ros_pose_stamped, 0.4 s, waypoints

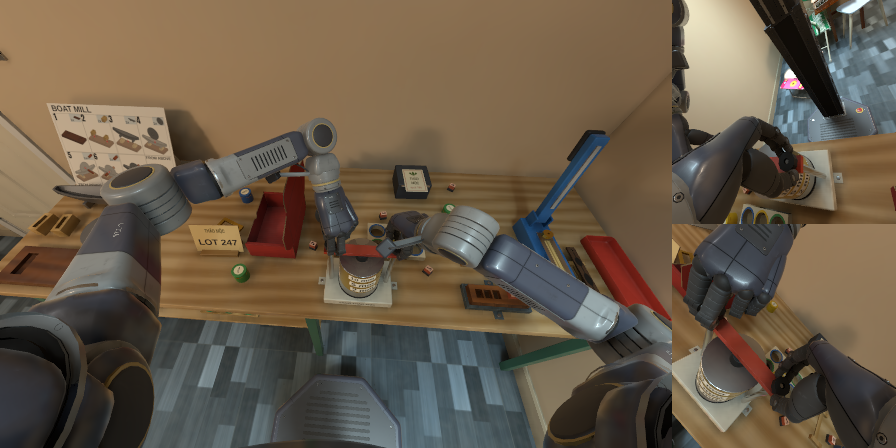R 428 -112 211, 0 0 -100, 96 29 0, 24, tips 16 27 124, 25 65 126, 5 66 126, -10 43 56, -22 42 51. L 430 44 211, 0 1 -100, 89 46 0, 24, tips 17 -27 125, 25 -66 126, 7 -67 127, -10 -42 56, -22 -42 51. Base. Camera 108 5 713, 60 5 -80, 8 -100 0
right_pose: {position: {x: 0.4282, y: -0.1117, z: 0.2114}, orientation: {x: 0.594, y: 0.804, z: 0.000, w: 0.002}}
right_gripper: {position: 0.0235}
right_thumb: {thumb_x: 0.0155, thumb_y: 0.0269, thumb_z: 0.1244}
right_index: {index_x: 0.0246, index_y: 0.0648, index_z: 0.1259}
right_middle: {middle_x: 0.0054, middle_y: 0.0661, middle_z: 0.1262}
right_ring: {ring_x: -0.0099, ring_y: 0.0429, ring_z: 0.0561}
right_little: {little_x: -0.0220, little_y: 0.0421, little_z: 0.0507}
left_pose: {position: {x: 0.4299, y: 0.0436, z: 0.2113}, orientation: {x: -0.522, y: -0.853, z: -0.004, w: 0.004}}
left_gripper: {position: 0.0236}
left_thumb: {thumb_x: 0.0172, thumb_y: -0.0274, thumb_z: 0.1247}
left_index: {index_x: 0.0245, index_y: -0.0656, index_z: 0.1260}
left_middle: {middle_x: 0.0071, middle_y: -0.0665, middle_z: 0.1267}
left_ring: {ring_x: -0.0099, ring_y: -0.0424, ring_z: 0.0558}
left_little: {little_x: -0.0220, little_y: -0.0421, little_z: 0.0505}
base: {forward: 0.0000, left: 0.0000, turn_left: 0.000}

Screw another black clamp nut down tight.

right_pose: {position: {x: 0.4278, y: -0.1125, z: 0.2108}, orientation: {x: 0.268, y: 0.963, z: -0.003, w: -0.001}}
right_gripper: {position: 0.0355}
right_thumb: {thumb_x: 0.0154, thumb_y: 0.0222, thumb_z: 0.1242}
right_index: {index_x: 0.0236, index_y: 0.0730, index_z: 0.1247}
right_middle: {middle_x: 0.0064, middle_y: 0.0712, middle_z: 0.1255}
right_ring: {ring_x: -0.0099, ring_y: 0.0417, ring_z: 0.0605}
right_little: {little_x: -0.0220, little_y: 0.0408, little_z: 0.0549}
left_pose: {position: {x: 0.4302, y: 0.0432, z: 0.2108}, orientation: {x: -0.182, y: -0.983, z: -0.004, w: 0.001}}
left_gripper: {position: 0.0349}
left_thumb: {thumb_x: 0.0150, thumb_y: -0.0227, thumb_z: 0.1246}
left_index: {index_x: 0.0235, index_y: -0.0715, index_z: 0.1250}
left_middle: {middle_x: 0.0061, middle_y: -0.0721, middle_z: 0.1254}
left_ring: {ring_x: -0.0098, ring_y: -0.0402, ring_z: 0.0622}
left_little: {little_x: -0.0220, little_y: -0.0408, little_z: 0.0547}
